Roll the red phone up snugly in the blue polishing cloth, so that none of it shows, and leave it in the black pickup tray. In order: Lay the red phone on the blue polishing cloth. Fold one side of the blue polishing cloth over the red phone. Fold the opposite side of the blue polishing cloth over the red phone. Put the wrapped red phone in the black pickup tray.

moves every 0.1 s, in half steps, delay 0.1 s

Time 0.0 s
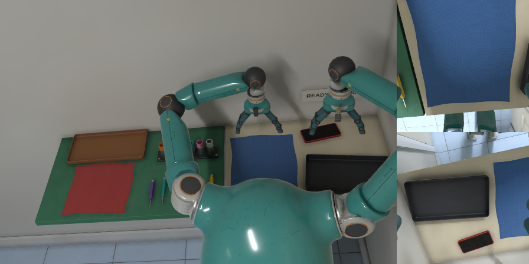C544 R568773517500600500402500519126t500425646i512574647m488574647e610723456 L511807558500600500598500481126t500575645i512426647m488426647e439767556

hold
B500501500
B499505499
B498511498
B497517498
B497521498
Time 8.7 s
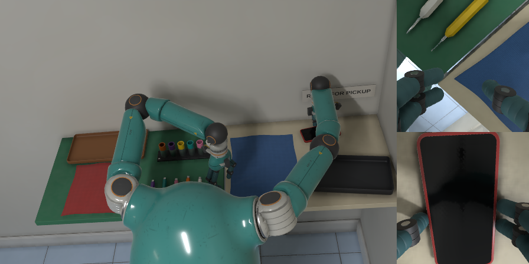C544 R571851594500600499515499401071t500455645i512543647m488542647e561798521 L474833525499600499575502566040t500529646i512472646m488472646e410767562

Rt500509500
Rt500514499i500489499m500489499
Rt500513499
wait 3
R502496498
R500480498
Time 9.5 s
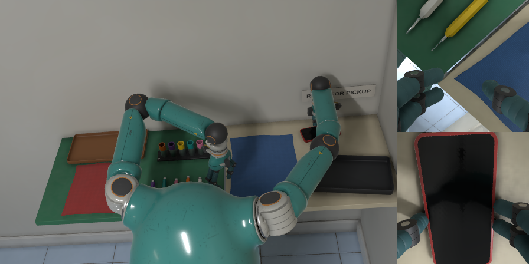C544 R571851594500600499515499401067t500455645i512539647m488539646e561798521 L474833525499600499575502566040t500529646i512472646m488472646e410767562

R500454498
R494434496500502500500
R470438479
R447456459500502500500
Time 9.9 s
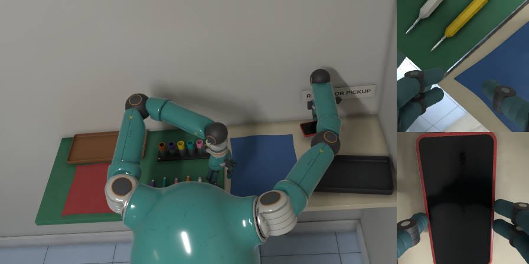C544 R568840592500600498514498401067t500455645i512539647m488539646e563793519 L474833525499600499575502566040t500529646i512472646m488472646e410767562

R429478445500506500500
R417496434500508500500e547510457
R409506430498508502500e541496461
R409506428498508502500e531494469
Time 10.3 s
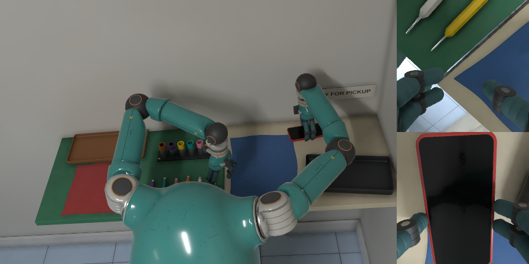C544 R552838579501600499510499400067t500455645i512539647m488539646e573795510 L474833525498600499575502566040t500529646i512472646m488472646e410768562

R409504430498510502500e518502478
R409506428498510502500e512500484
R411506430498510502500e508490490
R409506430500510502500e502494498
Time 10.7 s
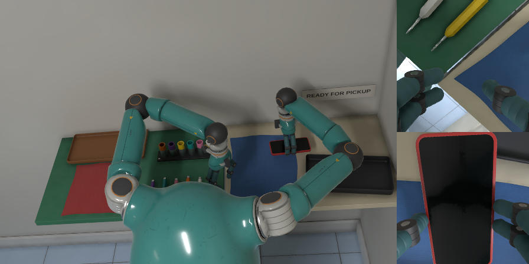C544 R533839564501600498503498400067t500455645i512539647m488539646e577794506 L474833525499600499575502566040t500529646i512472646m488472646e410767562

R409506432500508502500
R411508430498508502500
R421514438498508502500
R435526449498506502500
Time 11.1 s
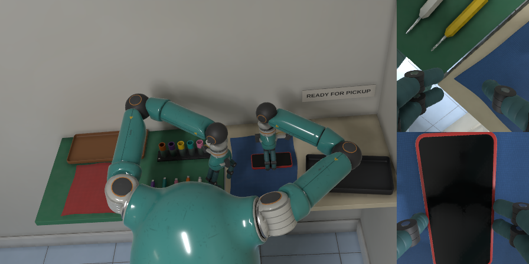C544 R516841552500600499497499400067t500455645i512539647m488539646e575795508 L474833525498600499575502566040t500529646i512472646m488472646e410767562

R461538471
R486544490500502500500
R498538498 L500500500
R500526500
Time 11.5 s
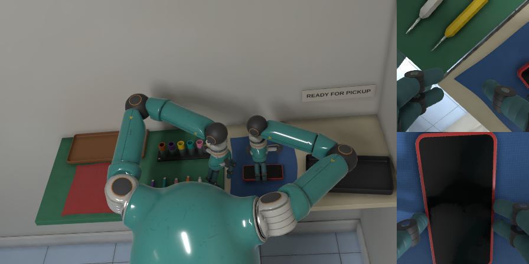C544 R509849546500600498495498400067t500455645i512539647m488539646e573800510 L474833525498600499575502566040t500529646i512472646m488472646e410767562

R500512500
R500504500
Rt500513499i500489499m500489499
hold
R500502500
Rt500509500i500493500m500493500 L504502500
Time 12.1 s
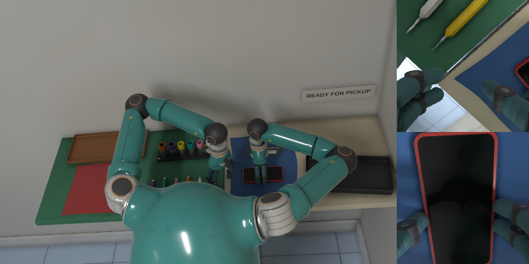C544 R509851546500600498495498400067t500455645i512539647m488539646e573802509 L474833525499600499575502566040t500529646i512472646m488472646e410767562

R500500500t500501500i500503500m500503500 L508504500
R500498500t500495500i500510500m500510500 L512508500
R500496500t500494500i500511500m500511500 L514510502
R500482500500498500500t500494500 L520512502
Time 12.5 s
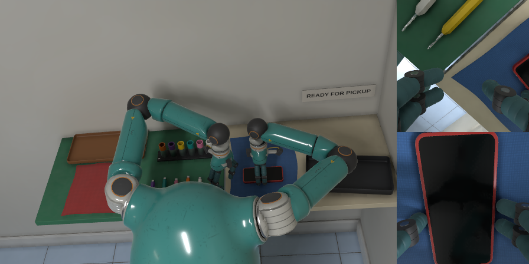C544 R509851546500600498495498400075t500452645i512545647m488545647e573801509 L476834525498600499575502566040t500529646i512472646m488472646e411768562

R502464498500496500500t500497500i500503500 L524512502
R518456482500480500500m500501500 L528514501
R539460463500462500500 L530516501
R555474447500448502500 L528516501
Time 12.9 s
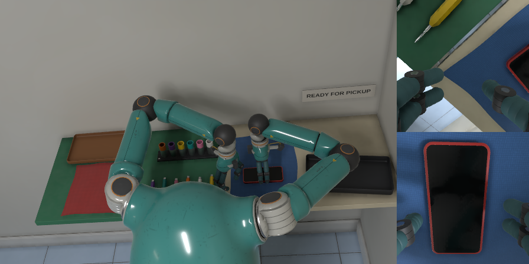C544 R512844544500600498505498400084t500449645i512550647m488550647e574798509 L482837526498600499575502566040t500529646i512472646m488472646e416770561

R563486439498442502500 L526514501
R565492437498440500500 L522512502
R563494439500440500500 L516510502
R551496451500448500500 L512508502
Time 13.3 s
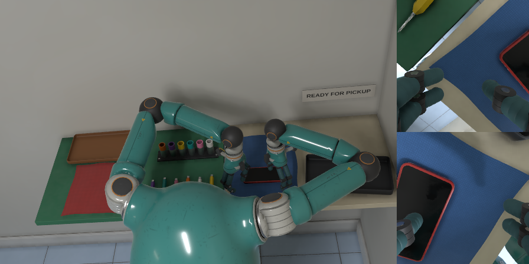C544 R525841531501600499546498411084t500448645i512550647m488550647e585793494 L487840526498600499575502566040t500529646i512472646m488472646e421772561

R535496463500458500500 L508506500
R518498480500476500500 L504504500
R506500494498492500500
hold
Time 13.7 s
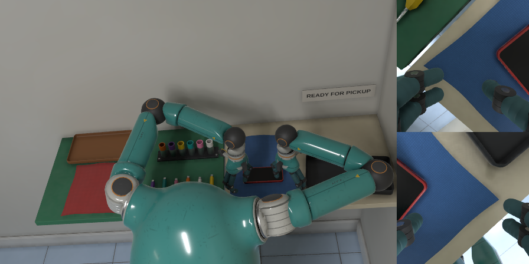C544 R531840524501600499567499426084t500448645i512550647m488550647e591788481 L488841526498600499575502566040t500529646i512472646m488472646e423773560

hold
R502506498t500504500i500497500m500497500 L498504498
R504512494t500513500i500489500m500489500 L494510496
R506520492i500489500m500489500 L490518496
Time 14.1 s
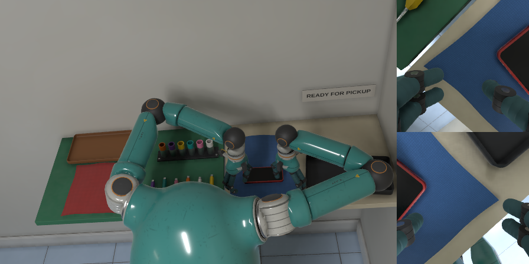C544 R532841524501600498567498426081t500451645i512548647m488549647e591788481 L488842526499600499575502566040t500529646i512472646m488472646e423773560

R506524494i500489500m500488500 L488524496
R504528496t500504500i500488500m500488500 L492526498
R502526496t500510500i500489500m500489500 L496526500
R502522498t500503500i500498500m500498500 L500522500
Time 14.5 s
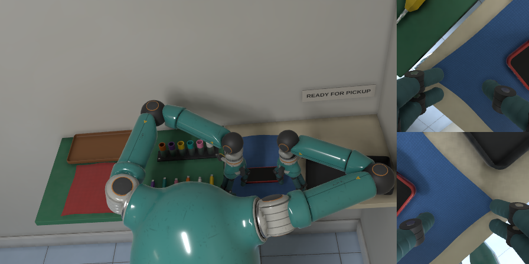C544 R533847523501600498567498425052t500463646i512532647m488532647e592790478 L486847525499600499575502566040t500529646i512472646m488472646e422777561

R500518500t500510499i500495499m500495499 L500516498
R500514500t500505500i500497500m500497500 L500514500
R500512500t500506499i500494499m500494499e500498500 L500514500
R500512500t500501500i500499500m500499500 L500512500
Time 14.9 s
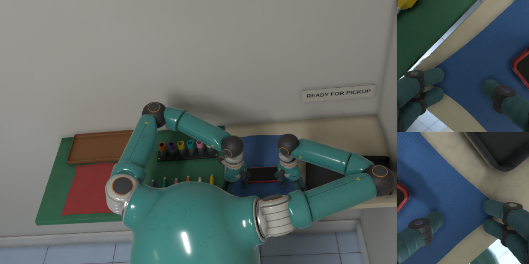C544 R533850523501600498567498425041t500471645i512529647m488529647e592792478 L486850525499600499575502566040t500529646i512472646m488472646e422778561

R500512500 L500510500
hold
L500502500
Rt500498501
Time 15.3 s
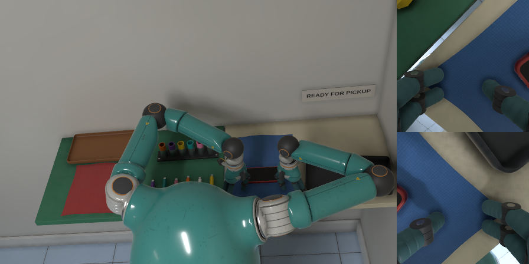C544 R533851523501600499567498425038t500472645i512528646m488528646e592792478 L486852525499600499575502566040t500529646i512472646m488472646e422779561

hold
Rt500503501i500496500m500496500 Lt500495499i500504500m500504500
R498502502t500504500 L502500504t500494499
R498502504t500504500i500495500m500496500 L504500506t500494500i500504500m500504500
R496502504t500505500i500495500m500496500 L506500504t500496500i500504500m500504500
R496502504t500504500i500496500m500496500 L506500504t500496500i500504500m500504500
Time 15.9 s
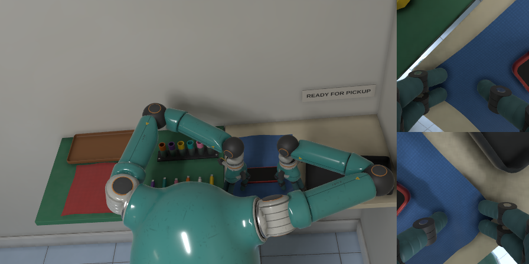C544 R532851523501600499567499425031t500475645i512523646m488524646e591792479 L486852526499600499575502566030t500523645i512476646m488476646e422780561

R496502504t500504500i500495500m500496500 L506500504t500495500i500504500m500504500
R496502504t500504500i500496500m500496500 L506500504t500495500i500504500m500504500
R496502504t500504500i500496500m500496500 L506500504t500496500i500504500m500504500
R496502504t500504500i500496500m500496500 L506500504t500495500i500504500m500504500
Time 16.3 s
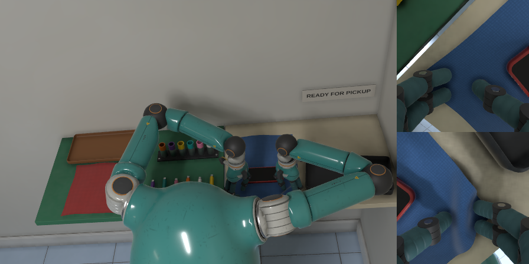C544 R531851524501600499567498425021t500481645i512518646m488519646e591793480 L488852527499600499575502566020t500518645i512481646m488481646e423780561

R496502504t500504500i500496500m500496500 L504500504t500495500i500504500m500504500
R496502506t500504500i500496500m500496500 L504500504t500495500i500504500m500504500
R496502506t500504500i500496500m500496500 L506500506t500495500i500504500m500504500
R496502504t500504500i500496500m500496500 L506500504t500495500i500504500m500504500
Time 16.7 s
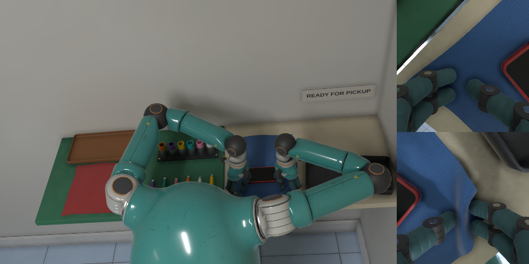C544 R530851525501600499567498426011t500486645i512514646m488514646e590794482 L489852527499600499575502566009t500512645i512485646m488485646e423780561

R496502504i500496500m500496500 L504500504t500495500i500504500m500504500
R496502506t500503500i500496500m500496500 L504500504t500495500i500504500m500504500
Rt500503500i500496500m500496500 Lt500497500i500504500m500504500
Rt500503501i500496500m500496500 L502500502i500505500m500505500
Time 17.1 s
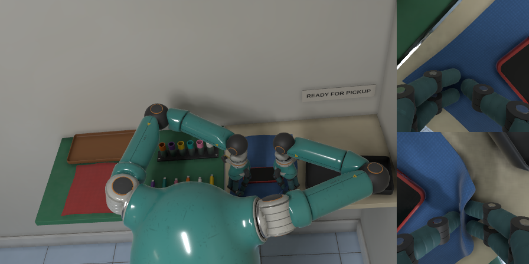C544 R529851526501600498567498425002t500490645i512509646m488510646e590794484 L490852528499600499575502566000t500506645i512490646m488490646e424780561

Rt500503501i500496500m500496500 Li500505500m500505500
Rt500504500i500496500m500496500 L500500500t500499500i500501500m500501500
Rt500505500i500496500m500495500 Lt500496498i500502499m500502499
Rt500501500i500495500m500495500 Lt500492497i500504498m500504498
Ri500494500m500494500 Lt500492496i500506497m500506497
